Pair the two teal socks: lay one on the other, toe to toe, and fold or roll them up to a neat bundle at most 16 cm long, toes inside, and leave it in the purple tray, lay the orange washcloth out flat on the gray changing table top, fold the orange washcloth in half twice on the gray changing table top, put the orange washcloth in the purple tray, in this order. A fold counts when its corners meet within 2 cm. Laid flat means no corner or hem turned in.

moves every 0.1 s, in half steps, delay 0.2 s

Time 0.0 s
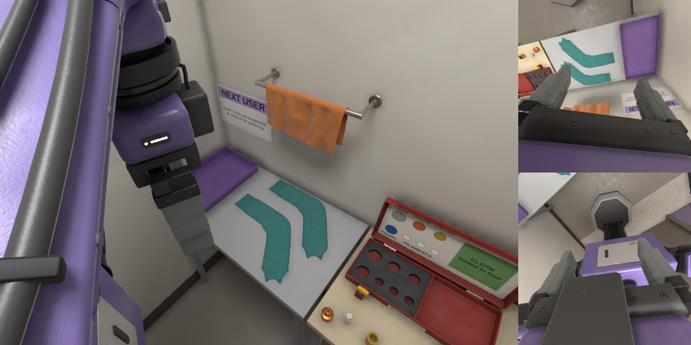C543 R475557292500600500543500410094e482541218 L441558394500600500457500590094e433541320

hold
B501500504
B502500514
B505500529
L498500502 B508500543
B510500556
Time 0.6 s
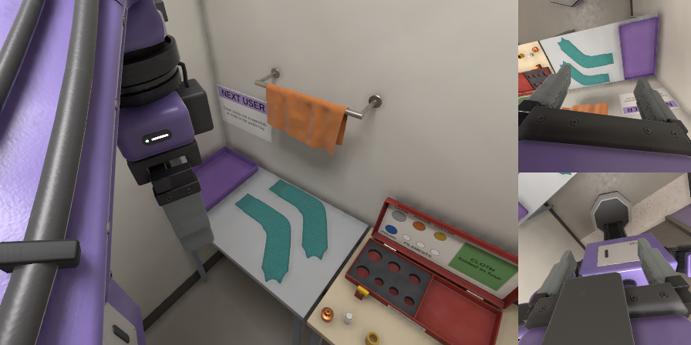C543 R474557295500600500548500412094e484541221 L435557395500600500453500588094e432541321

L498502504 B512501566
R498500504 L496502502 B513501574
B514501577
B514501579
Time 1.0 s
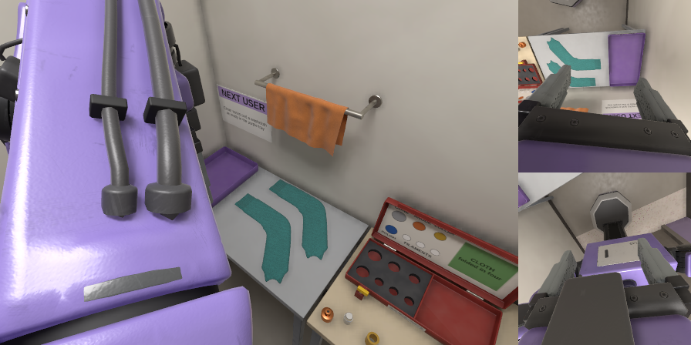C543 R470557307500600500561500421094e492541236 L415558399500600500439500579094e423541325

B514501578
B513501575
B512501567
B511501558
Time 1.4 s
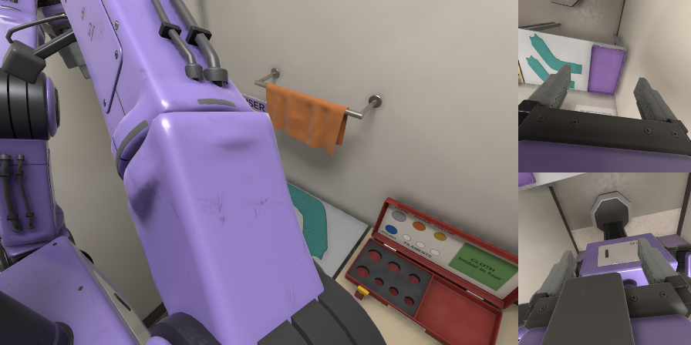C543 R460557323500600500579500438094e498541257 L384558398500600500421500562094e412541328

B509501546
B506500533
L504498500 B503500518
R504500496 B505500503
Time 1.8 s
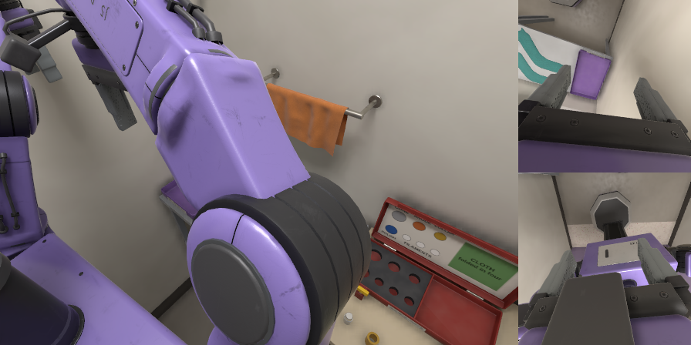C543 R454557329500600500585500448094e500541270 L370558396500600500415500553094e404541329

L506498500 B517500489
L506500502 B533500478
B545499471
L517506519 B548499468
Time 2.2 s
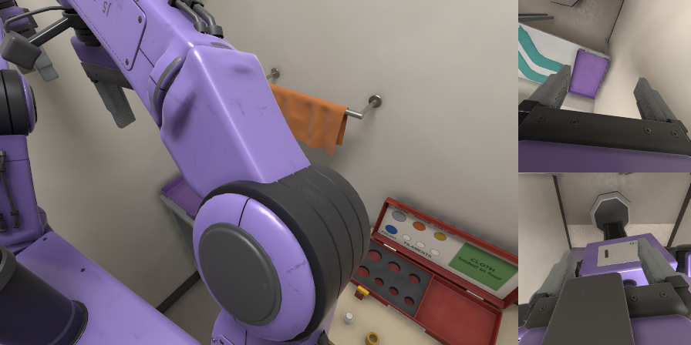C543 R457556332501600501584500446094e504541275 L374557399501600501416500554094e409541335

B542499472
B527500483
hold
L479492475
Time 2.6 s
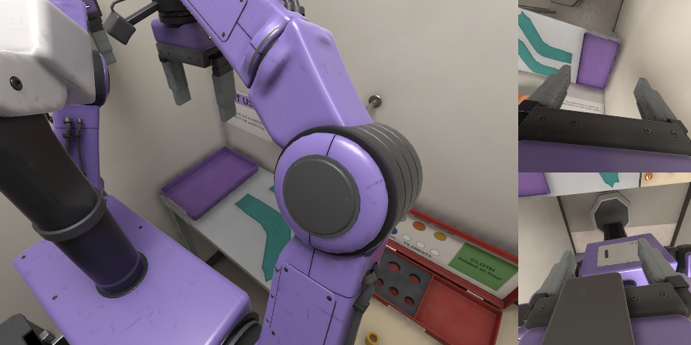C543 R476558348499600499580500440094e513541283 L398559422499600499420500560094e423541350

L477494477
hold
hold
hold
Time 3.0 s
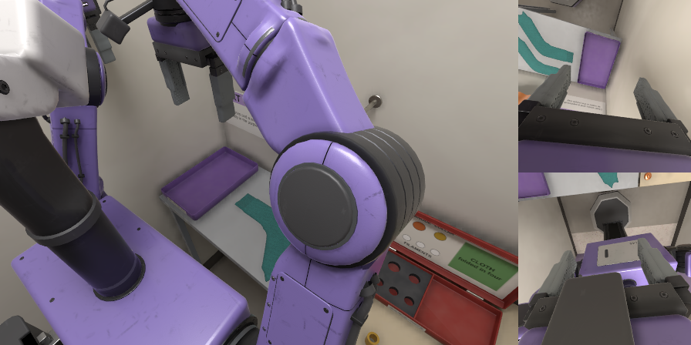C543 R471556343501600501580500440094e513541282 L394557417501600501420500560094e423541350

hold
hold
hold
hold
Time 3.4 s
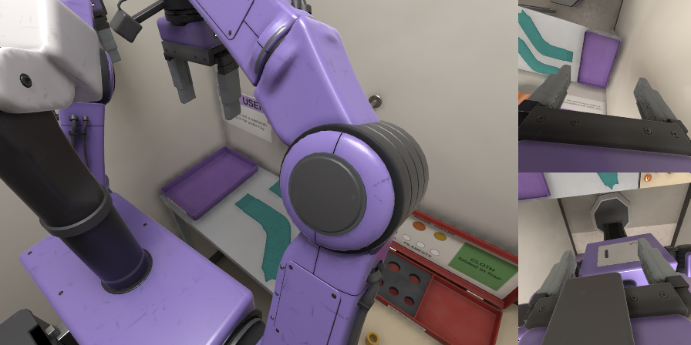C543 R474557346500600500580500440094e513541283 L396558420500600500420500560094e423541350

hold
hold
hold
hold
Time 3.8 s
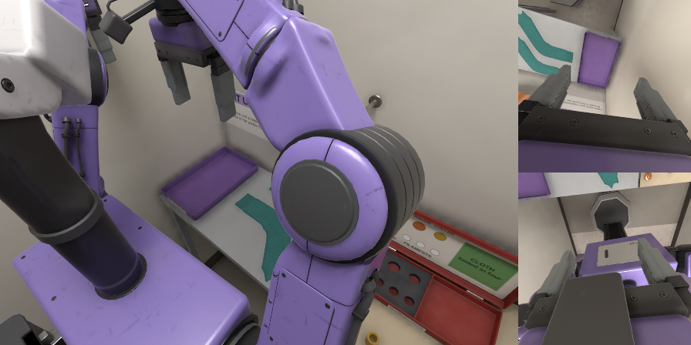C543 R473557345500600500580500440094e513541283 L396558419500600500420500560094e423541350

Le492496494
Le483492489
R502504500500502500495 L502504500500502500495e481490485
R516536509500516500500 L528542505500518504500e521502479
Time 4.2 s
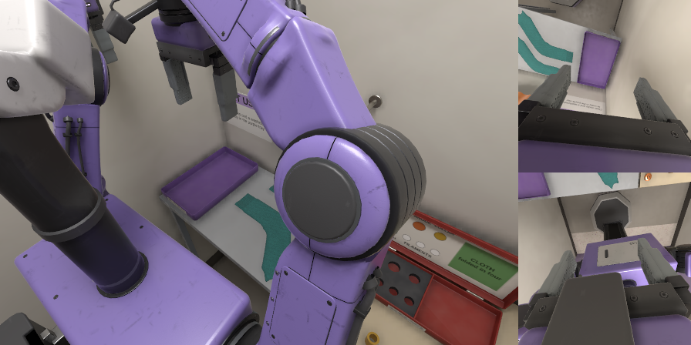C543 R473557345500600500580500440092e513541283 L395558419500600500420500560093e422541349

R533572516500530500500 L552582507500534506500e563518475
R533574514500532500500 L554584507500534506500e559516471
R527552511 L540556506500524506500e521502471
Le479486473
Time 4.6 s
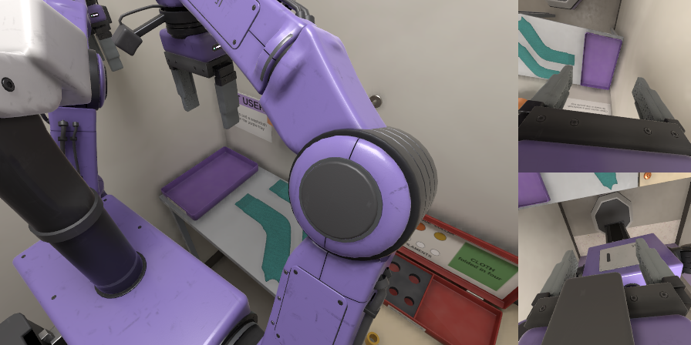C543 R476565347500600500573500432089e520543284 L401567420498600500428499569089e428542346

R500510500500504500496 L504512498502506502496e461480472
R506536504500516500500 L518542499502520502500e486490471
R529576513500534500495 L548586506502540506495e506498464
R553610523500552500500 L583624512501558510500e514502461
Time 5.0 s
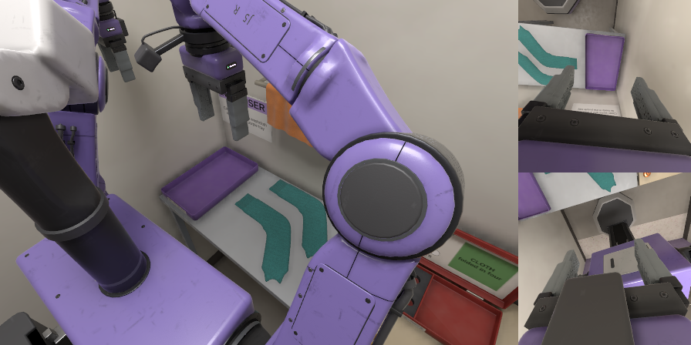C543 R478570348500600500567500426080e523544284 L404572420497600501435497576080e424540341

R568628529500560502496 L603642515501568514496e504500464
R566634529500564500500 L603648513503574516500e503500474
R555634525500566500495 L595650509503576514495e503500486
R549632524500566500500 L588650508503578514500e500500500
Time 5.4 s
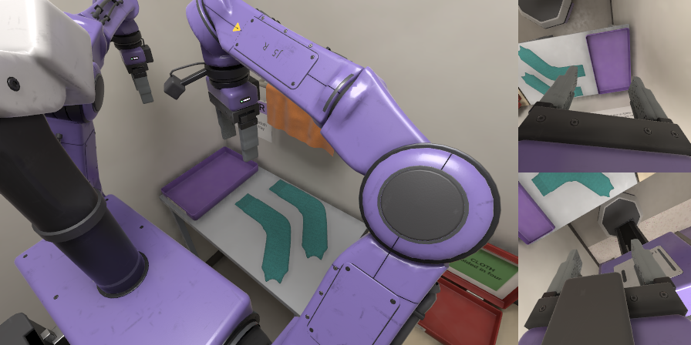C543 R488589352500600500541500409071e535551286 L419594422490599504466493594071e426540336

R553632523500568500496 L591650509503580514496e497500516
R559634525500568500500 L599650511503582514500e490500535
R563634527500570500495 L603650513503582514495e498504548
R561634527502568500500 L603652511503582514500e515514555
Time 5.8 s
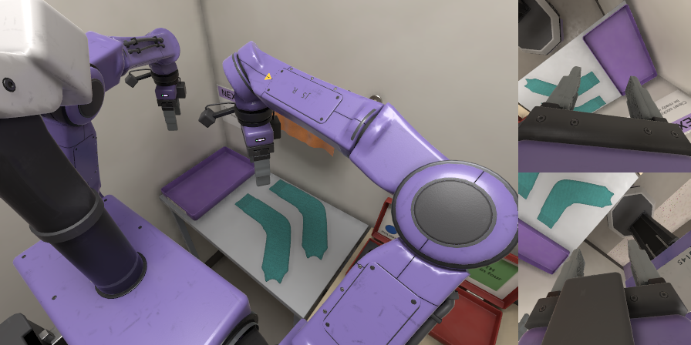C543 R496610356500600500505500400062e544559287 L433617424485598510509491599062e426540338

R557634525502568500496 L599652511503582514496e523522567
R555634525502568500500 L597652511503582514500e534534572
R557634525500568500495 L597652511503580512495e546544574
R559634525500566500500 L599652511503578512500
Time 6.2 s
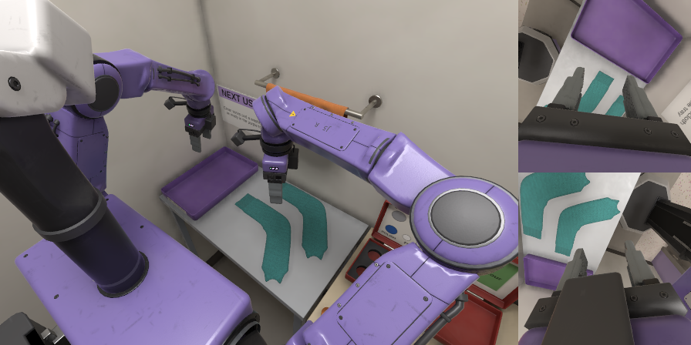C543 R504628359500600500473500404058e550568289 L447638425483597517546492588058e429543348

R559636527500566500496 L601654513503576512496
R559636527500564500500 L603652513503574512500
R557636525500566500500 L603648517505574510500e567590567
R557636525500570498500 L607638523506578508500e559594563
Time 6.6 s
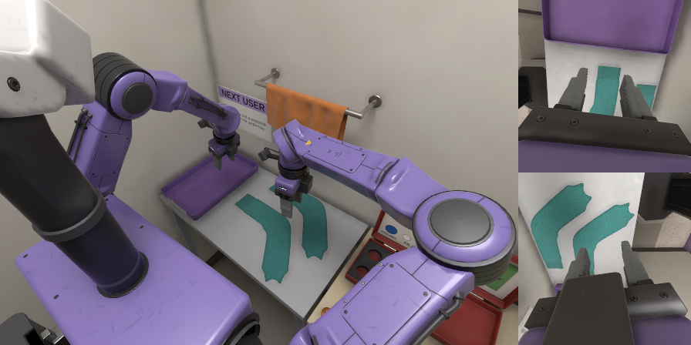C543 R515652364499600499438499422049e555578293 L464664428485595526581497558049e439553359

R557636525502574498497 L612626530508584506497
R555634523502576498500 L616608540512588503500
R551628523502578498500 L616592546514590501500
R547622522502578500500 L615576550516592497500
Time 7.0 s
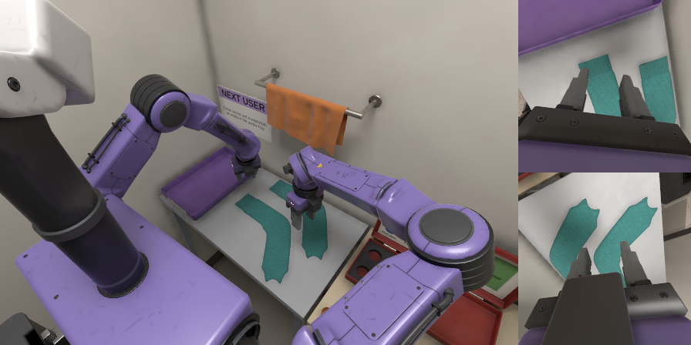C543 R523673368500600499412500452046e557589296 L481684432495594534599499517046e448568369

R545614520502580500500 L613566552516592497500
R543612520502580500500 L611560556516592497500
R541606518500576498500 L607554557514588497500
R531580514500558498500 L578540546512566497500
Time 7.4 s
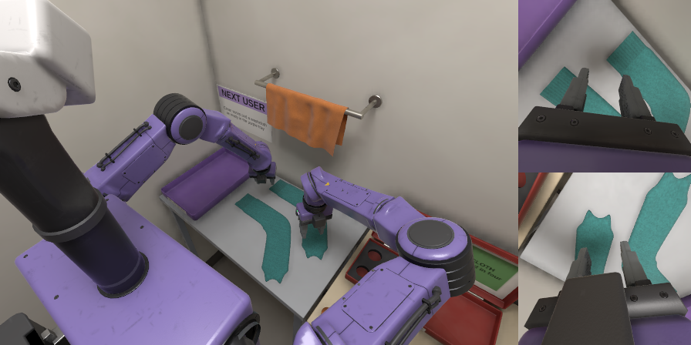C543 R530689371500600500401500487046e558600299 L497693439512591539596499473046e450582377

R518548509 L544522532
L515508517506516498500
R502504500502504500500
hold
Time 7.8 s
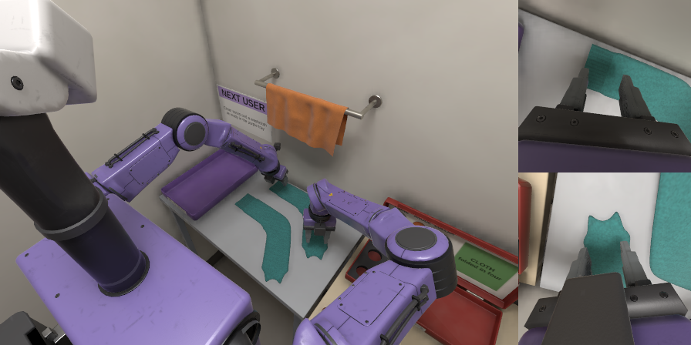C543 R534700373500600499401500512046e557607301 L507698444523590538585500447046e447591384

hold
hold
hold
hold
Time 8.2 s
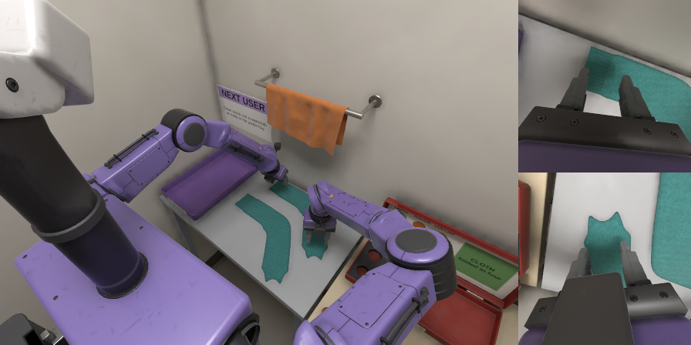C543 R534700373500600500401500513046e557607301 L507698445524589539584500446046e447592384

L496500500
hold
hold
L500500502
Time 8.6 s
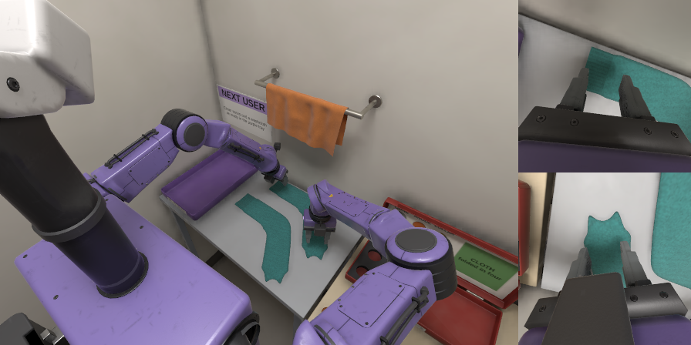C543 R534700373500600500401500513046e557607301 L507698445524589539584500447046e447592384

hold
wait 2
R496530500500502500500 L496530500498520500500
R492558500 L494558500498538498500
R492578500 L490578503498540498500
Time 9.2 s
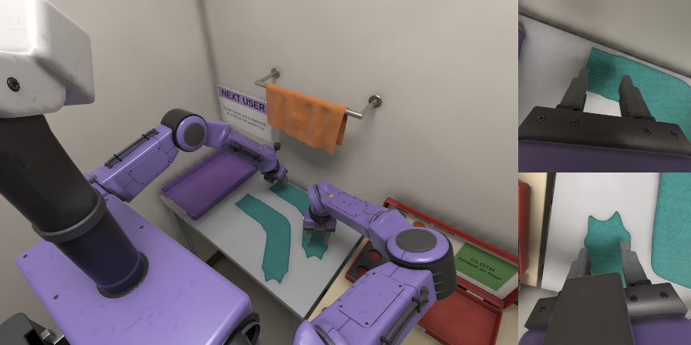C543 R534701373500600500401500513046e557607301 L507700445525589537582500443046e447592385

R494574502500502500497 L492572504500530498497
R498552502 L496552502
R500528500502500500489 L500528498500506500488
R500512500 L502512494
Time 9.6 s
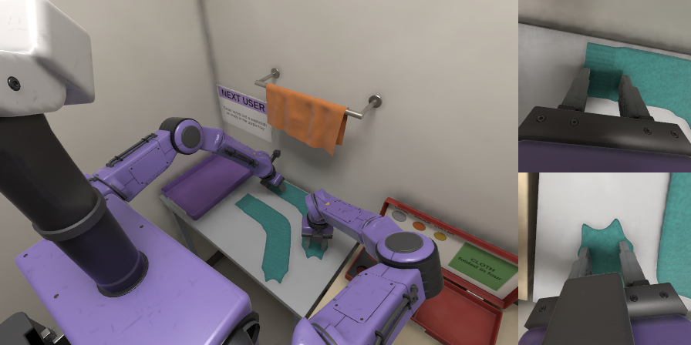C543 R533711373500600500401500514033e554614304 L506710445532589533572500431032e441602391

R500510500500500500490 L504512494500500500490
R500510504 L506512496
R502510506498500500490 L508512494498500500490
R502510506498500500490 L510512492
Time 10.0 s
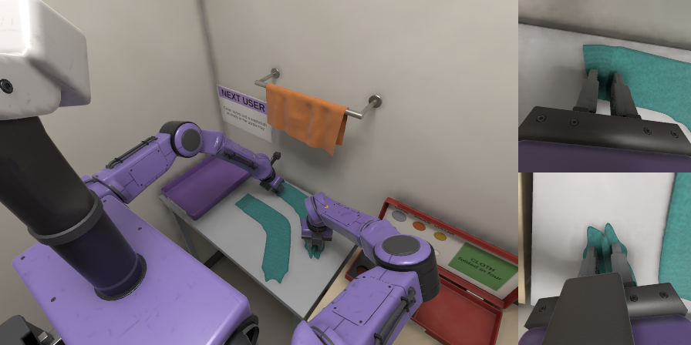C543 R532712373500600501401500514022e554615304 L506710445532589533572500430022e442602391

R502510506498500500494 L510512492498500500494
R502510506500500500494 L510512492498500500494
R502506506 L508508494
R502490506 L506492494
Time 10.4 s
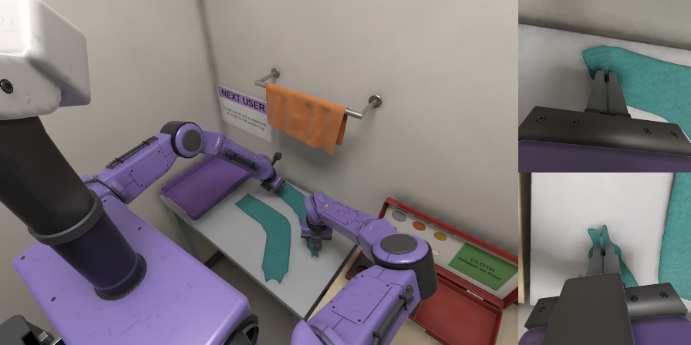C543 R532712374500600500401500514005e554615304 L507710444532589533572500430005e442602390

R502474504 L504476496
R502472504 L504474498
hold
R500488498 L500488498
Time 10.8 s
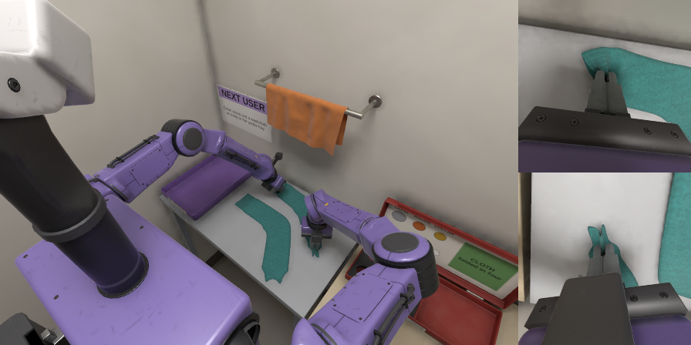C543 R533709374500600500401500514004e554613304 L508708443532589532572499430004e442600390

hold
hold
hold
R500500500 L500500500
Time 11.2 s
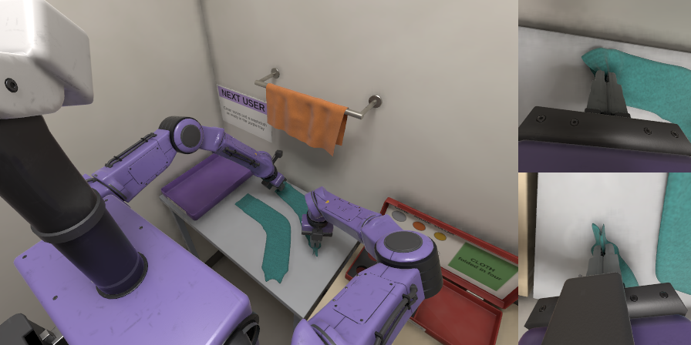C543 R533708374500600500401500514004e554612304 L508707443532589532572499430004e442599390

hold
L500498498
L500498498
hold
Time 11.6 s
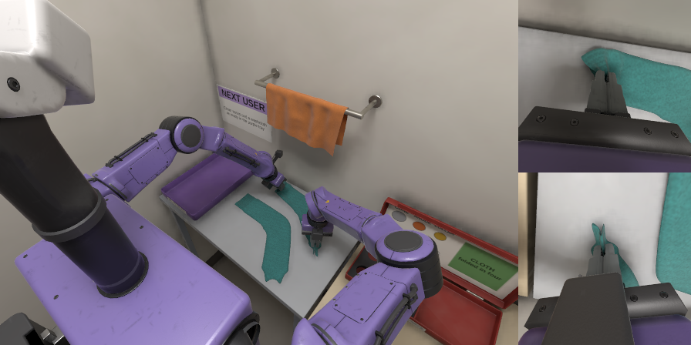C543 R533708374500600500401500514004e555612304 L508706443532589532572499430004e442599390

hold
hold
R492462494 L494464492
R485424489 L487428487
R475392479 L477398481
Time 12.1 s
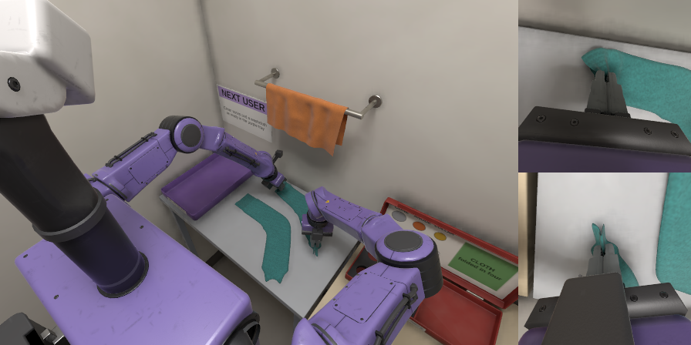C543 R533707374500600500401500514004e555612304 L508706442532589532572499430004e442597390

R464384470 L467390472
R448392459 L452396462
R433406451498502500500 L440410455
R417440444 L423442448
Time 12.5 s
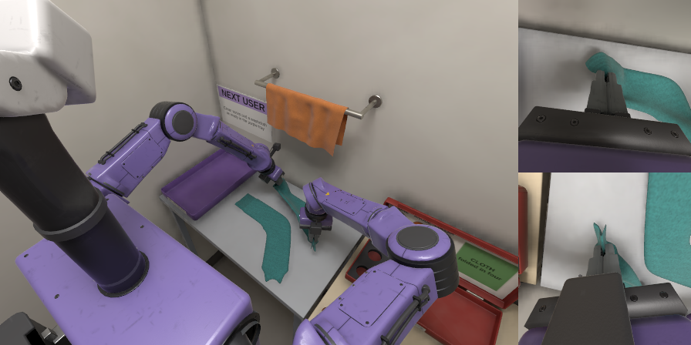C543 R529692371500600501401500514004e558601299 L505692439532589532572499430004e438581387

R407476441 L409478443
R401518443 L403518443498498502500
R405548449 L403548449
R414574458 L414572460
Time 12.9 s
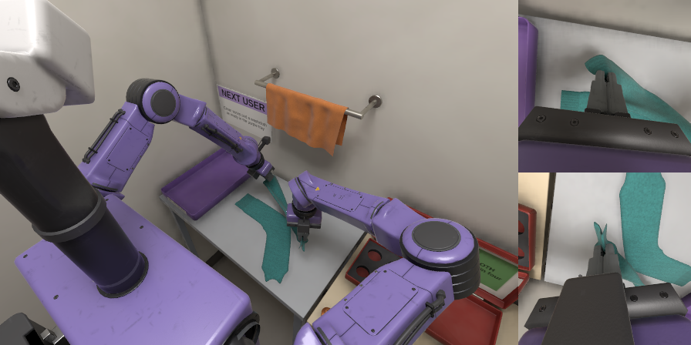C543 R515684362501600501401501515004e558596298 L491684430533589532572499430004e436567380

R426588466 L424588468e563538475
R439596473 L439596477e563558485
R451598480 L451596482e558568493
R465594488 L465588488e548570500
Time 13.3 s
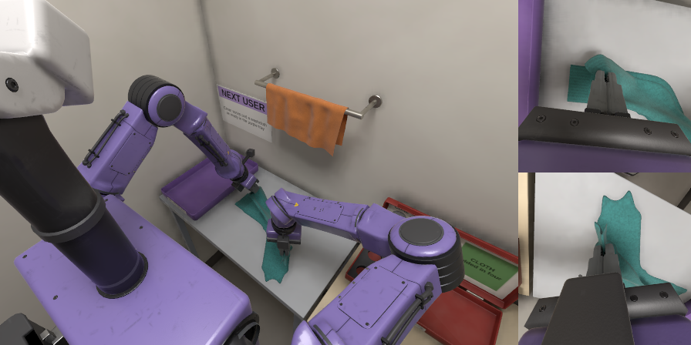C543 R502696356501600500401501515004e555603303 L479696424532589532572499431004e444571375

R478584491500500502511 L478576493502500500512e538564502
R488558495 L482552501e520546507
R496532494500500500516 L482528509502500500527e505526510
R498512496 L483510515e493510514
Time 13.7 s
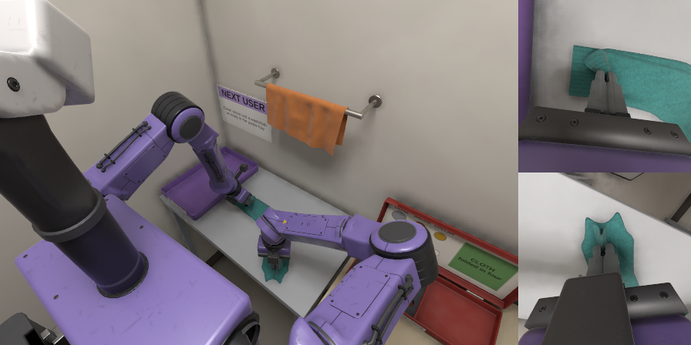C543 R498708354500600499401500515015e552611307 L474708423532589532572499431016e451581376

R498502494502500500515 L481502517500500500517e487502517
L479502519
R500496494 L481496519
R502470496 L487470513
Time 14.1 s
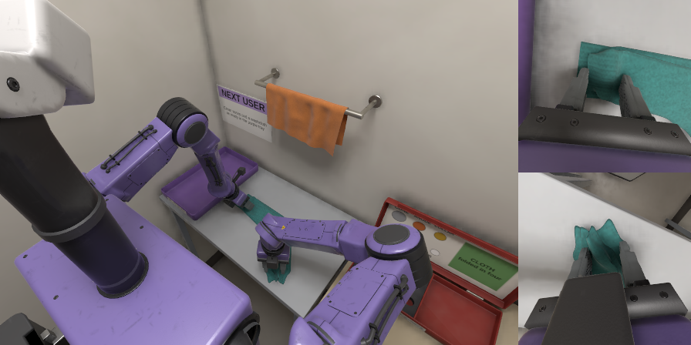C543 R497711354500600500401500515046e552612307 L472710425532589533572500431050e449582378

R506436494 L496442500500502502503
R521410481 L512434459498514508500
R542398460 L528444416495528514503
R561400443 L540464380493540520500
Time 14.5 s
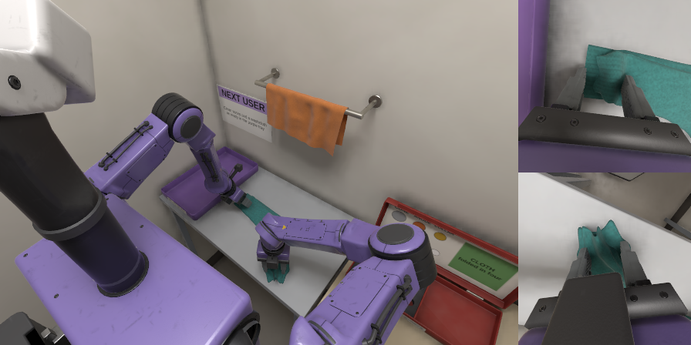C543 R498706353500600501401500515045e554607305 L470705427532589532572500430053e446576378

R573404434 L549478361491548522500
R579412430498500500500 L553488353491550524500
R579422430 L552492349491552526503
R576434428 L550496349493550526500
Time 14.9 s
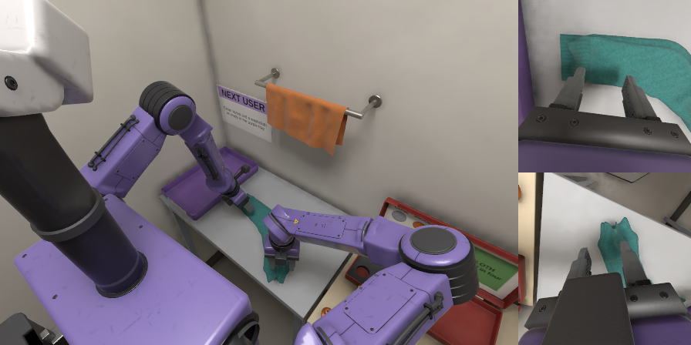C543 R508688343500600501401500515045e562597290 L477699406527594522553504415056e447568370

R576446428 L550496349495550526500
R575460430 L551498351497550526500
R575474432 L549498353497550526500e506504494
R573486432 L549500357499548526500e505516514
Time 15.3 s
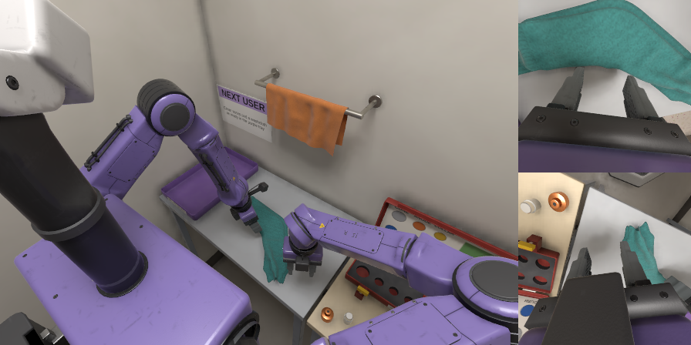C543 R519680334500600501401500515045e568591271 L484698386519597514531507405059e450565363

R573492434 L547500359499548524500e504532532
R573496434 L549498361501548524500e512548537
R571500436 L547498367501544522500e518560537
R552502453 L535498402503532516500e517552525
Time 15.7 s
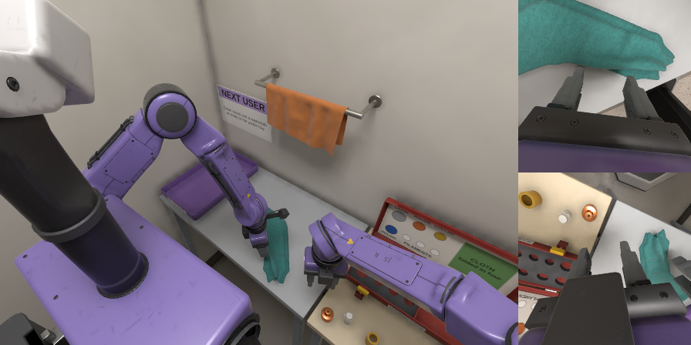C543 R532677322500600501401500515045e569592253 L492698361507599510501510400059e451569365

R531502472 Le511532515
hold
R502500498
hold
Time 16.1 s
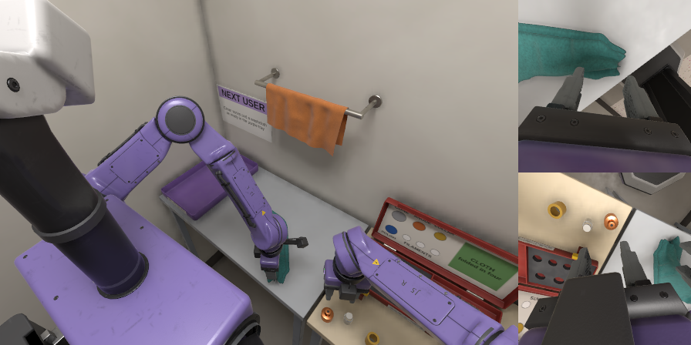C543 R538677316500600501401500515045e568595243 L497698348501599511486511402059e453575368

L500500500
hold
hold
hold
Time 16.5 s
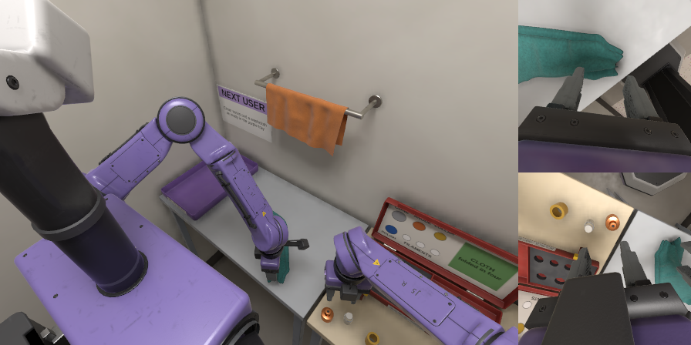C543 R538677316500600500401500515045e568595243 L497698348501599510486510402059e453576369

L502500502
hold
hold
hold
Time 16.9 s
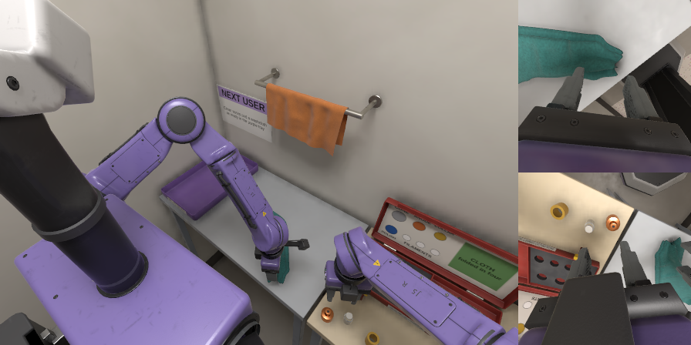C543 R538677316500600500401500515045e568595243 L497698349501599510486510402059e453576369

hold
hold
L506532498500486500500e514532503
L510562495500474500500e525564511
L512582493500472500500e527586519
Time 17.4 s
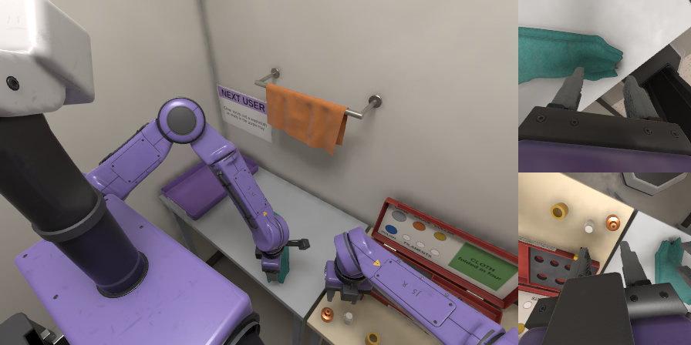C543 R538677316500600500401500515045e568595243 L497698349501599510486510402059e454576369

L510578495500480500497e519584521
L504554498500490500497e507562522
L500532500500496500487e499542520
L500514504
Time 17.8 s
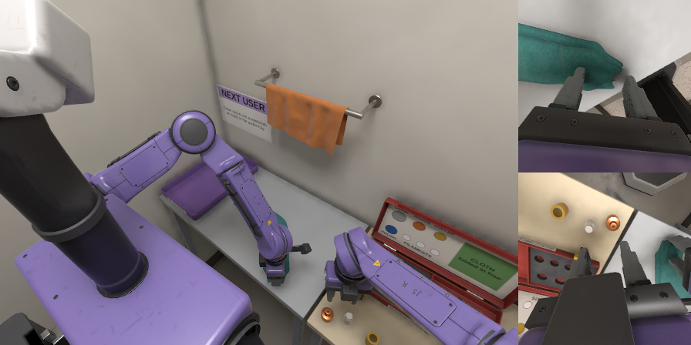C543 R538677316500600500401500515045e568595243 L499710348499599510500510401056e457589372

L500506508500498498490
L501508512500500500490
L501508516500500500490
L499508518500500500490
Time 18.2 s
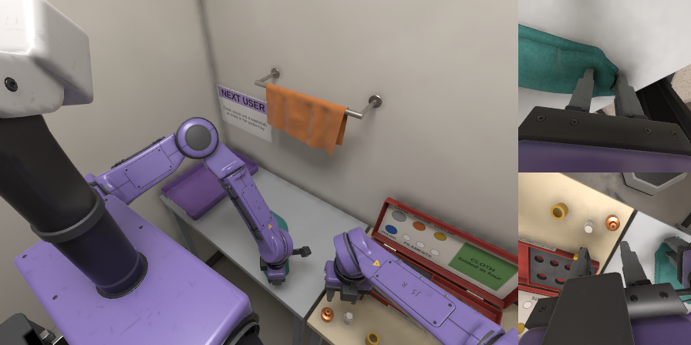C543 R538677316500600500401500515045e568595243 L499711348500599510500510401033e456591374

L499508516500500500490
L499508518500500500490
L499506514500500500493
L499490514500500500493
